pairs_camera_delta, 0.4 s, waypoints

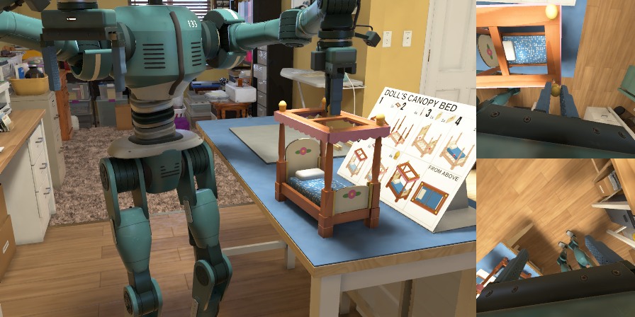R -260 -128 749, 1 95 30, -98 -4 17, 110. L 193 -103 888, 3 95 30, 12 30 -95, 18. Base. Camera 462, -1 -95 -30

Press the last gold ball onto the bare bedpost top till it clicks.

R: position x=+0 y=+0 z=+0 | L: position x=+3 y=+18 z=+10 rotation rx=+0.1 ry=+0.0 rz=+0.1 grip=-18
